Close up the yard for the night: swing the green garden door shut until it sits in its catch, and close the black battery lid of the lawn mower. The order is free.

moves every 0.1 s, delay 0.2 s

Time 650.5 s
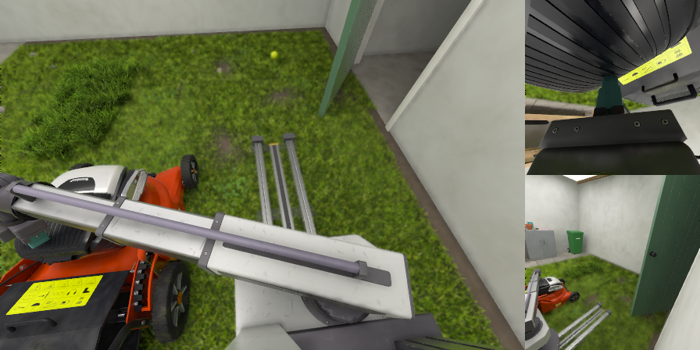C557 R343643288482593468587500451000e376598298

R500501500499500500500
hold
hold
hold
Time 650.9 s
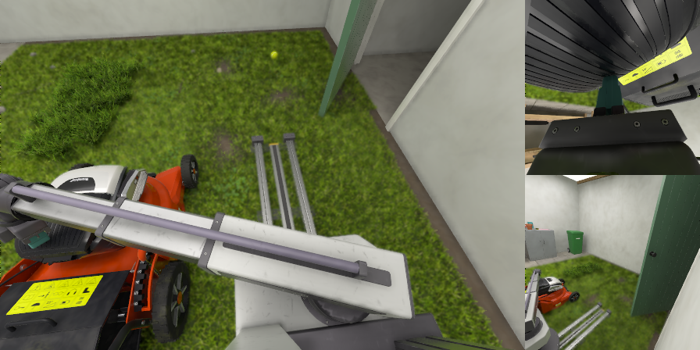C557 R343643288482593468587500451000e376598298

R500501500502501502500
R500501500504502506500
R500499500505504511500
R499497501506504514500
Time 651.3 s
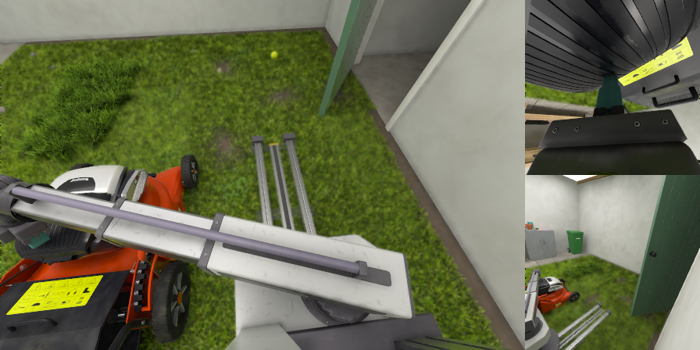C557 R343643288480594471587503451000e377598297

R499494501507504516500
R500491501508504517500
R504489503509504518500
R509487506510504518500
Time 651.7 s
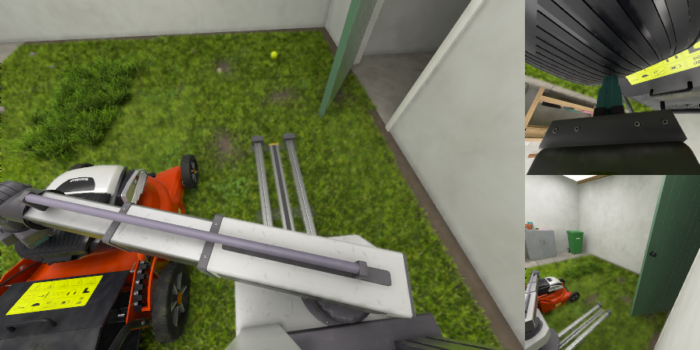C557 R343642288461590481582524448000e385598293

R517485512511505518500
R526484519512505517500
R536485526513505515500
R543486531514506512500
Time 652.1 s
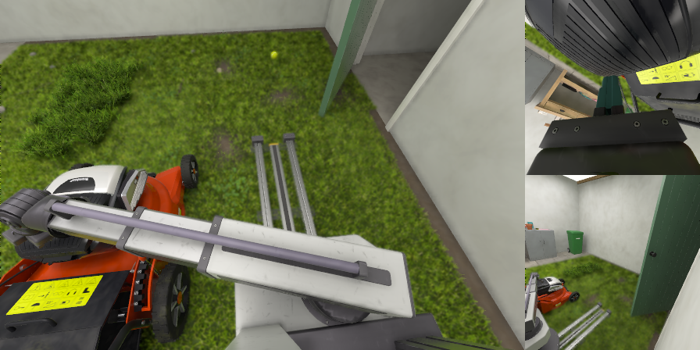C557 R348637291439579496569550448000e399598289

R548488534513506508500
R549490536512506505500
R550494536511506502500
R550497536510507500500
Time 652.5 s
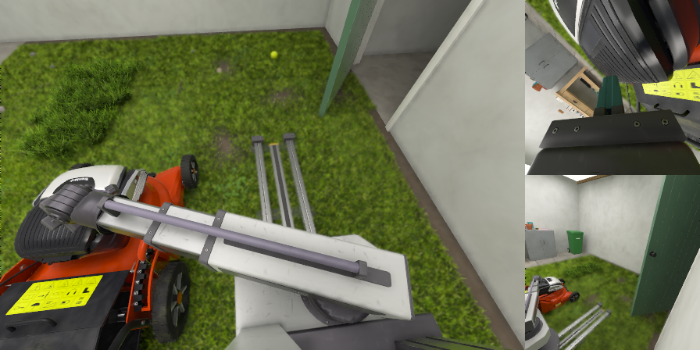C557 R365631304429569514557568454000e422598290

R551499536509507498500
R550501536508507496500
R551503537508508494500
R551505537507509493500
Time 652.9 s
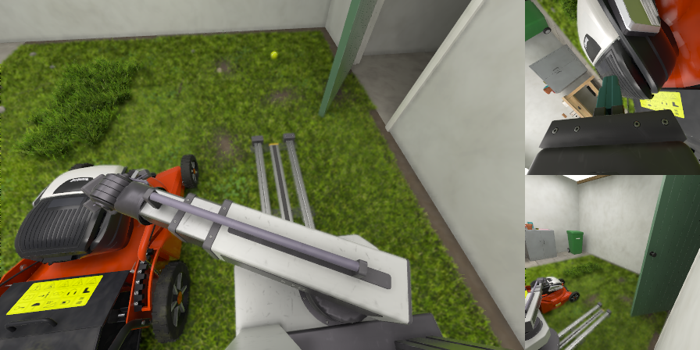C557 R386630318431566529553574459000e441598295

R552506537506509491500
R551507537505509490500
R551507537504510489500
R552508537504511488500
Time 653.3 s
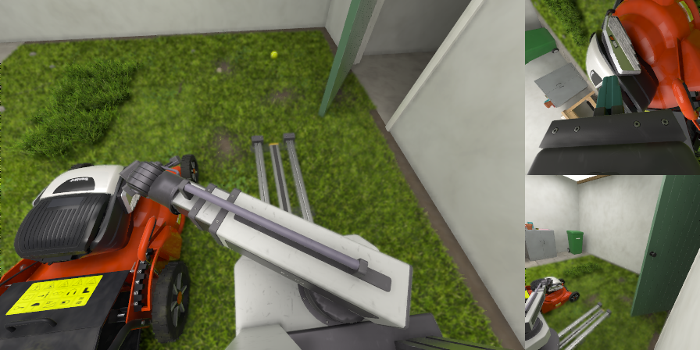C557 R406632333441569542556572460000e456598301

R552508537503512487500
R552508537502513487500
R552507537501513486500
R552506536501513486500
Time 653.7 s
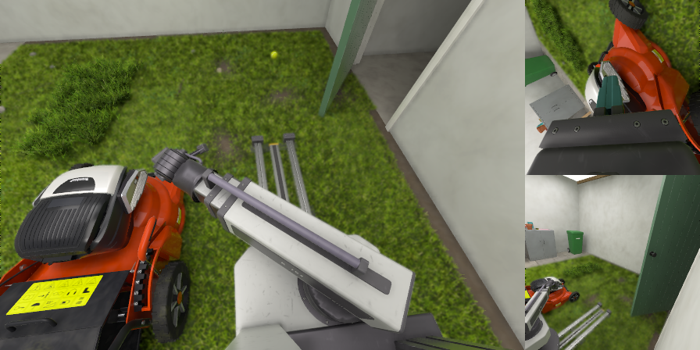C557 R427634348460575552561565454000e466598307

R553506536500514486500
R553505537500515486500
R553504537499515485500
R552503536498515485500
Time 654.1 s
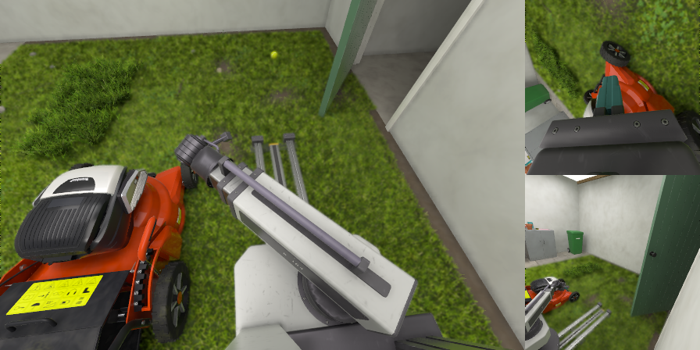C557 R448637362484580558563554444000e474598316

R553501536497516485500
R553500536497517486500
R552499536497517486500
R552498536497517487500
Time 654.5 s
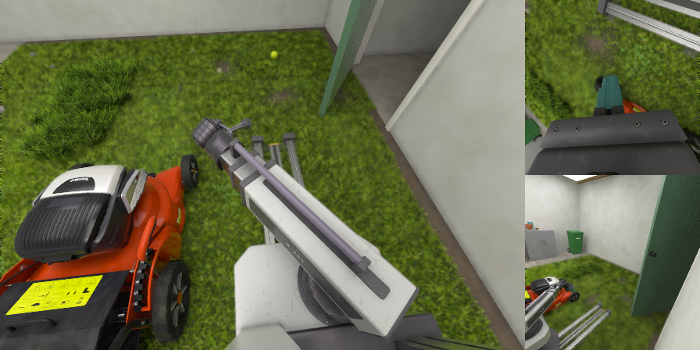C557 R469638377511582556559540430000e479598329

R552497536496517487500
R552495535496517487500
R551494534496517487500
R551493534496517488500
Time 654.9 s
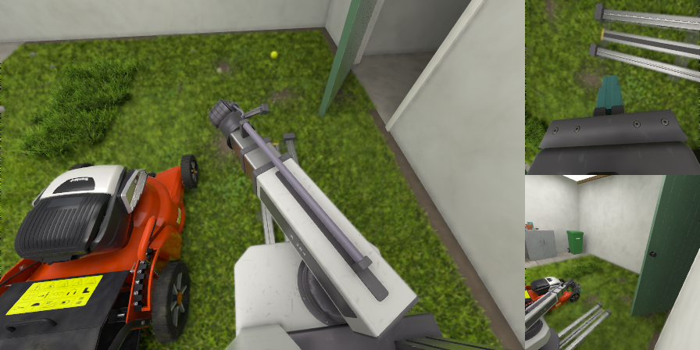C557 R490637391537580547547527416000e484598345

R550492534495517489500
R550492534495517489500
R550491534495517489500
R550490534496516489500
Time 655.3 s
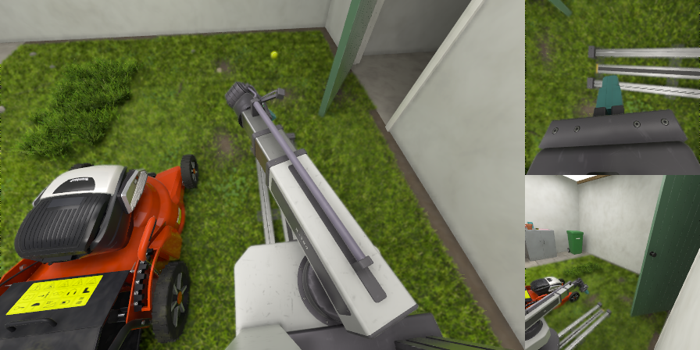C557 R510635405558575531530516406000e491598364

R549489534496516490500
R549489534496516491500
R550489534496515491500
R550488533496515491500
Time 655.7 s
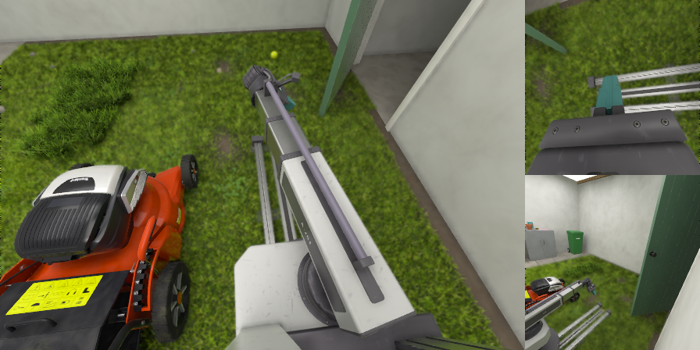C557 R530631418573568512510507401000e500598385

R549488533496514491500
R548488533496514492500
R549488533497513492500
R549487533497512492500
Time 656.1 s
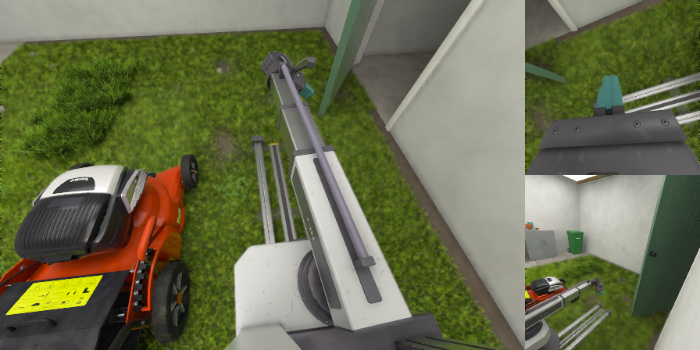C557 R550627431581559493491502400000e513598407

R547488532498511492500
R544489530498510493500
R537490525498508494500
R531492521498506495500
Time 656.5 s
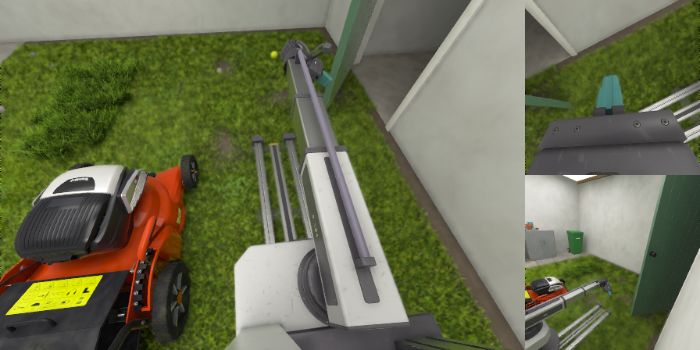C557 R569622444584550477474500403000e528598428

R524493517499504496500
R517495512500503497500
R510497506
R504499502
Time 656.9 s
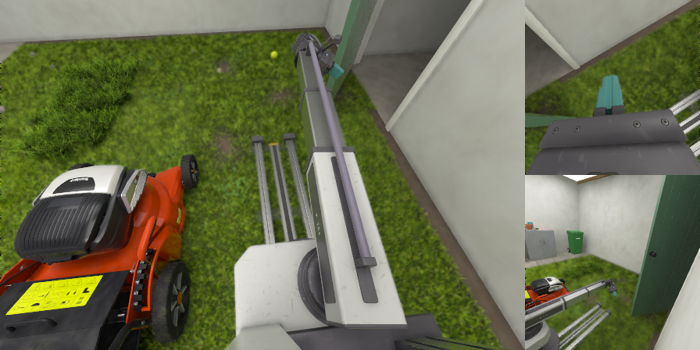C557 R581619452585544470466500406000e539598441

hold
hold
B502500500
B508500500
B516500500
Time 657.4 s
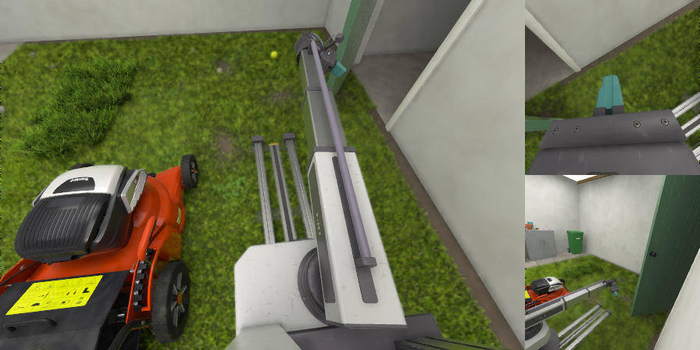C557 R583619453585543469465500406000e541598443

B525500500
B533500500
B540500500
B546500500
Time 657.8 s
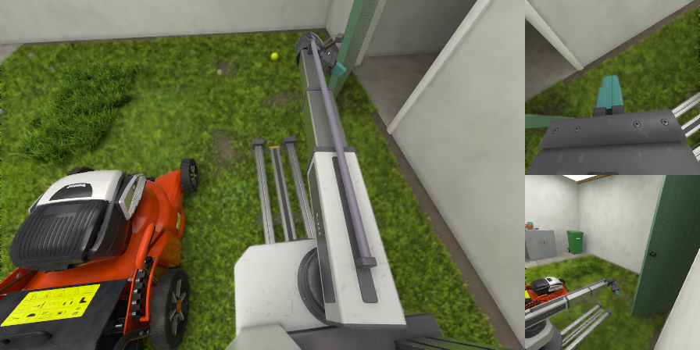C557 R582619453585543469466500406000e541598442

B553500500
B558500500
B562500500
B566500500
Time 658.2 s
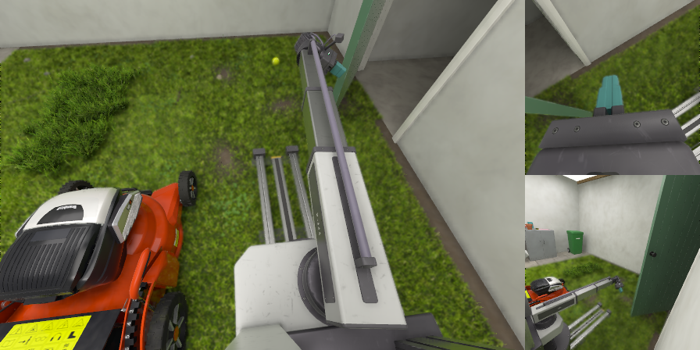C557 R582619453585543469465500406000e541598440

B569500500
B570500500
B570500500
B569500500
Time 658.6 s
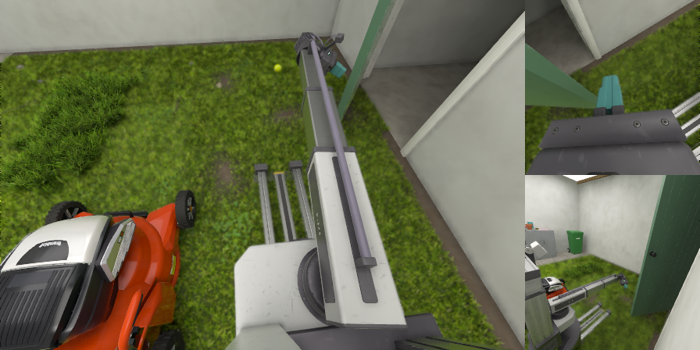C557 R582619453585543469465500406000e541598439

B568500500
B566500500
B561500500
B557500500
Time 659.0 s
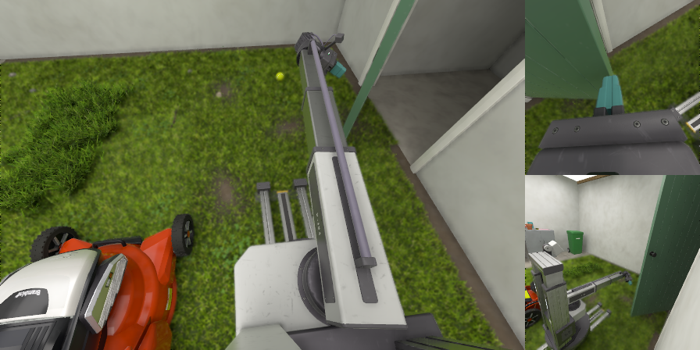C557 R582619453585543469465500406000e541598440

B552500500
B545500500
B538500500
B531500500
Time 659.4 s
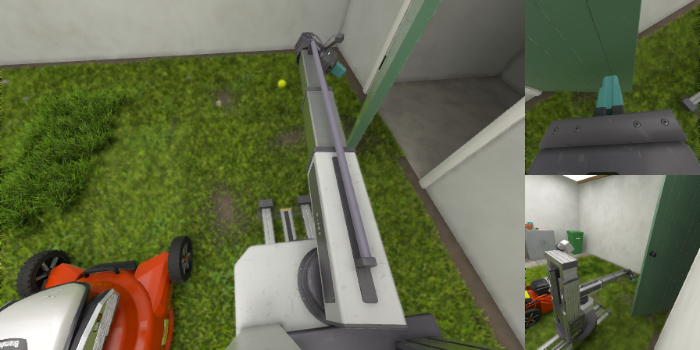C557 R582619453585543469465500406000e541598441

B524500500
B516500500
hold
hold
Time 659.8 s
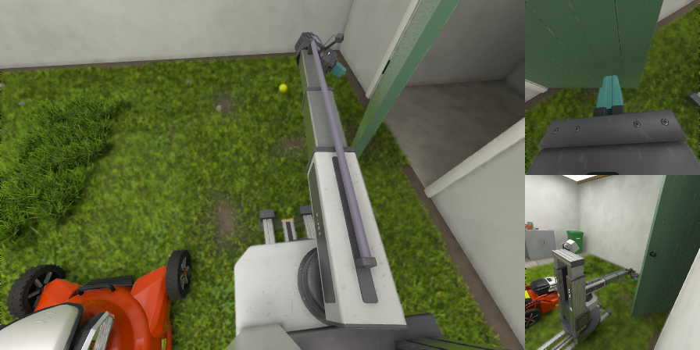C557 R582619453585543469465500406000e541598442

hold
hold
hold
R509500494
R518500488
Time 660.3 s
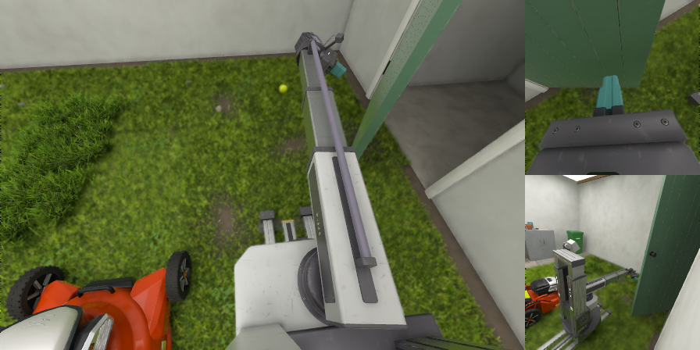C557 R582619453585543469465500406000e541598443

R528501482
R534501479
R539501476
R539501476500499501500
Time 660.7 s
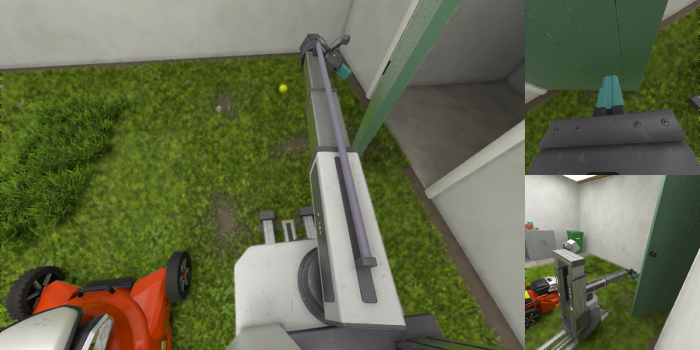C557 R589619449585543469465500406000e546598439

R536501478
R534500480500500500500
R530500483
R528500485
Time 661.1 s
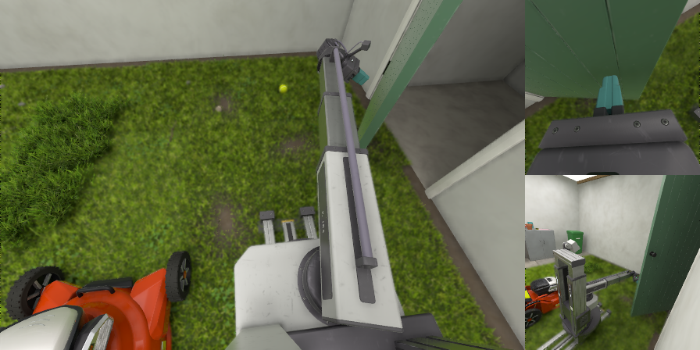C557 R604619440584544469466500406000e560598430

R524500487
R521500488
R519500489500499500500
R520500490500498500500
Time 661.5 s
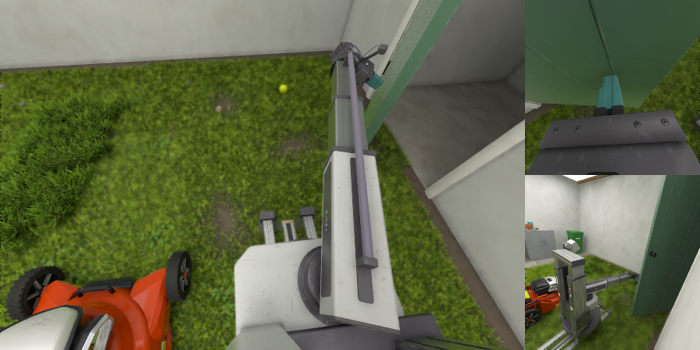C557 R616619433584544469466500406000e570598424

R521500489500497500500
R525500487500497500500
R527500486500497500500
R530499486500496500500
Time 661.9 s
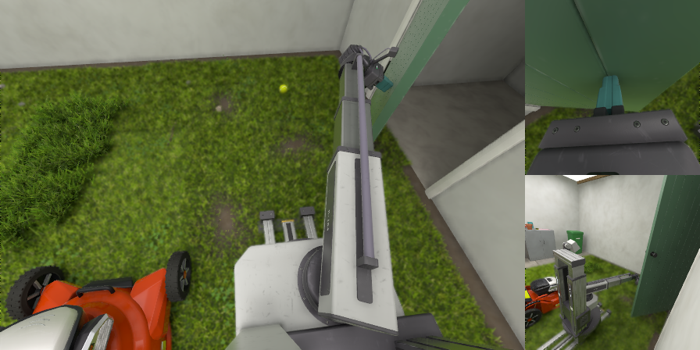C557 R624619429585544471468500405000e576598419

R534499485500495500500
R536500485500495500500
R539500485500495500500
R542500484500495500500
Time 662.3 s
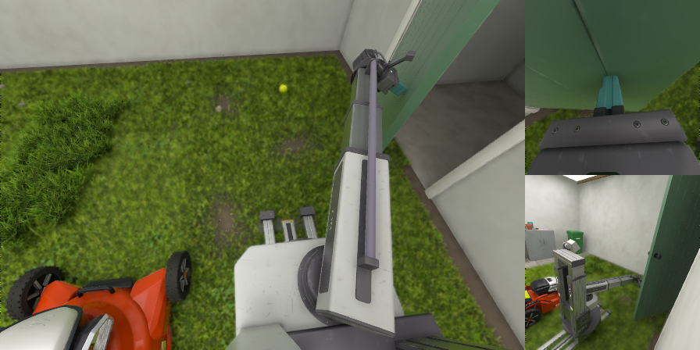C557 R636619423587544476473500404000e586598411

R544500485500494500500
R545500486500494500500
R546500487500494500500
R547500488500494500500
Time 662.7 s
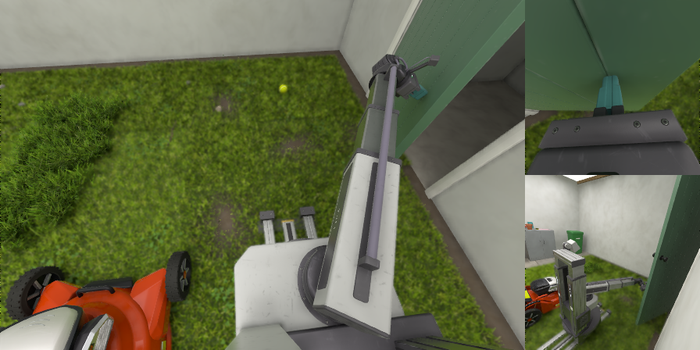C557 R652619417588544483481500402000e600598403

R547500489500494500500
R547499491501494500500
R546499493501494500500
R545500494500495500500
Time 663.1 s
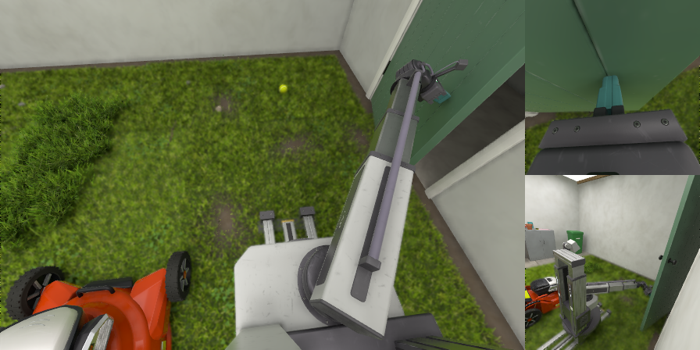C557 R671619412589544490489500401000e615598395

R542500495500495500500
R540500497500495500500
R537499498500495500500
R536499499500496500500
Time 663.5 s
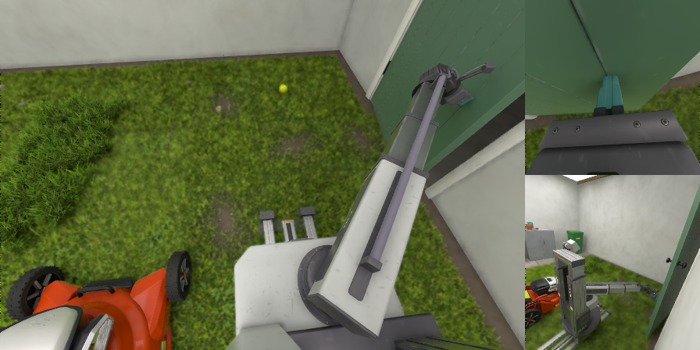C557 R690619410590544497497500400000e631598391

R532500499500496500500
R530500500500496500500
R527499501500496500500
R525500501500497500500
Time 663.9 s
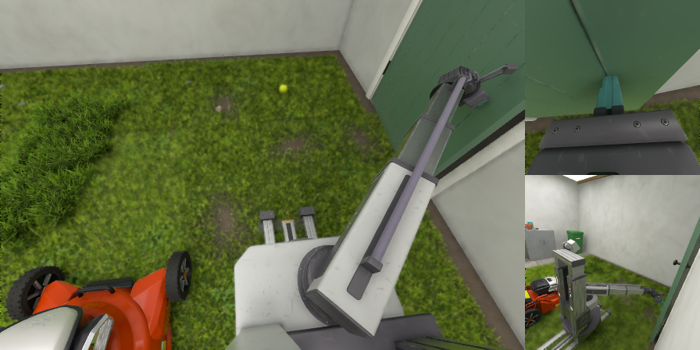C557 R704619409590544502503500400000e644598389

R522500501500497500500
R520500501
R517500501500498500500
R514500501501498500500
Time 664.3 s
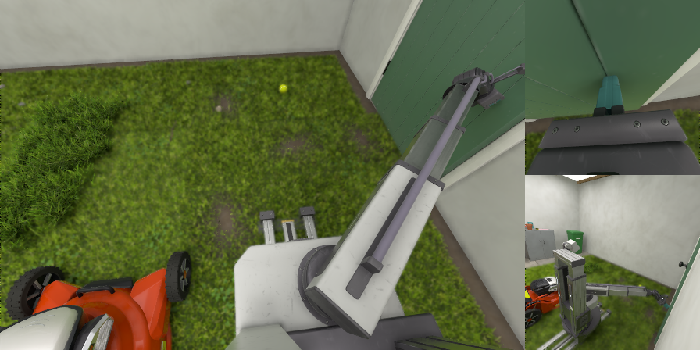C557 R714619409590544506507500400000e654598388

R511499501500498500500
R509499501
R506500501500499500500
R502500500
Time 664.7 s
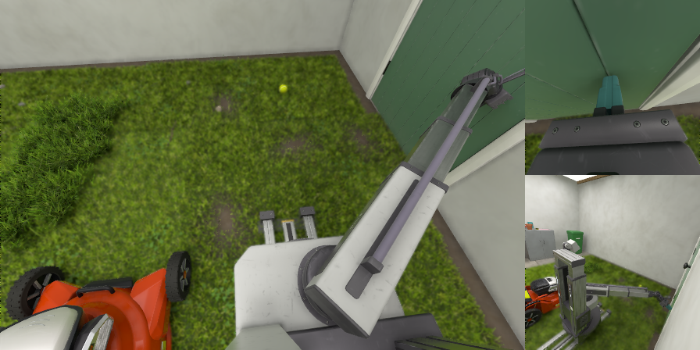C557 R720619410589544509510500400000e659598387

hold
hold
R490500499500500500540
R478500498500500500540
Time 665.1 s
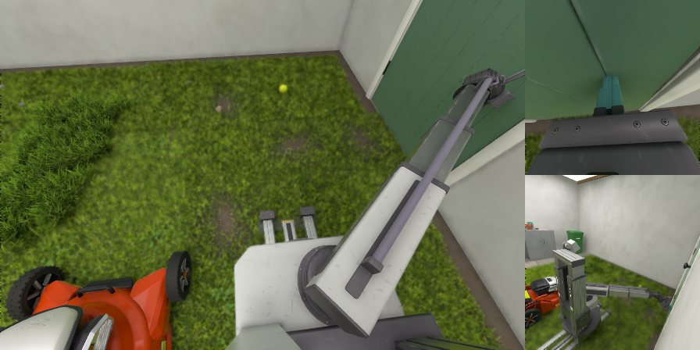C557 R722619410589544510511500401000e661598387

R467500496500500500540
R462500495500500500540
R457500496500500500540
R456500496500500500540
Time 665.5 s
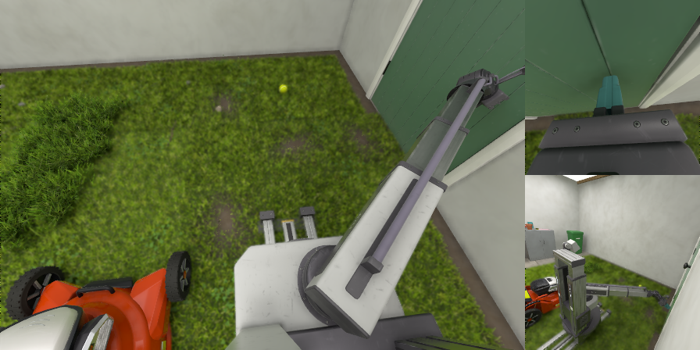C557 R714619409589544510511500401000e654598386

R456500495500500500540
R458500495500500500540
R461500496500500500540
R465500497500500500540
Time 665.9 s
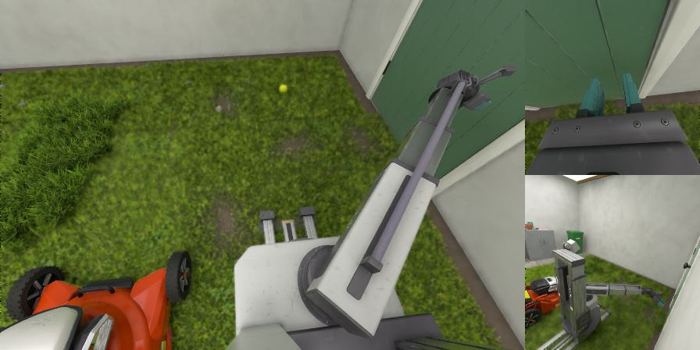C557 R697619407589544510511500401036e637598383

R471501497500500500540
R480501498
R489500499
hold
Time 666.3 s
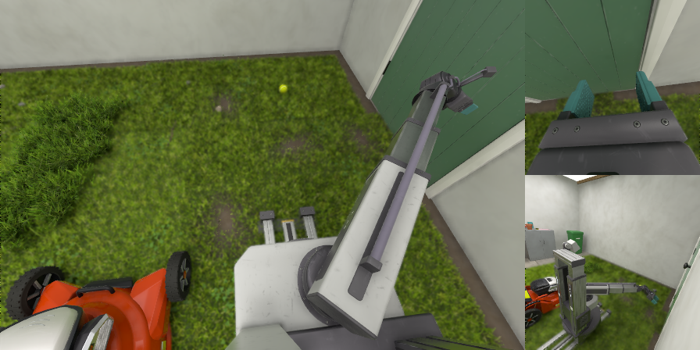C557 R682619406589544510511500401072e624598380

hold
hold
hold
hold
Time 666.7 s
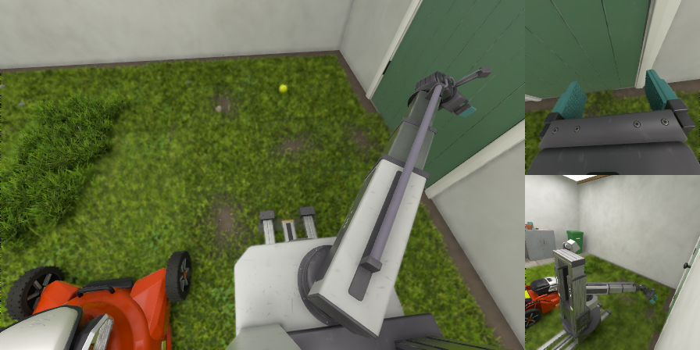C557 R679619405589544510511500401094e621598380

hold
hold
hold
hold
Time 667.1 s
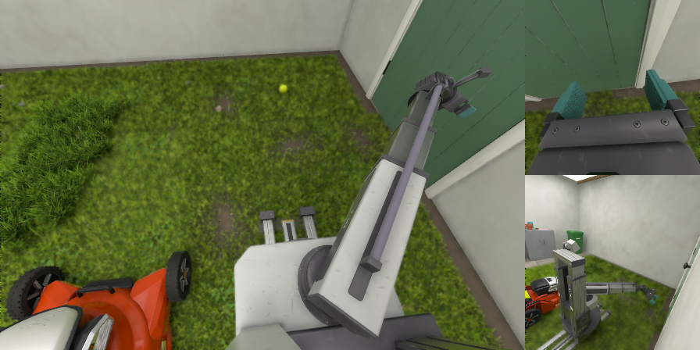C557 R679619405589544510511500401094e621598380

hold
hold
hold
hold
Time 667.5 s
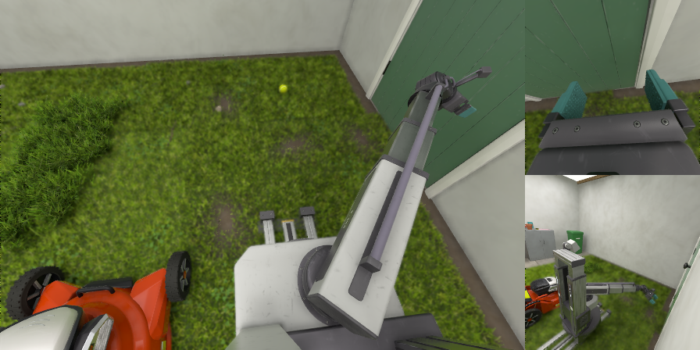C557 R679619405589544510511500401094e621598380

done
